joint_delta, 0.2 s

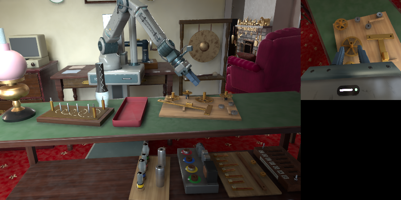R joints -38 45 9 92 70 16 84, 503 541 103, 18 66 -73, 96 -26 0, 36. Torso joints 495. Base. Camera 1589 399 398, -94 -8 -33, -7 100 -3

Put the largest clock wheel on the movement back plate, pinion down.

R501533512476508487485500 B500500500
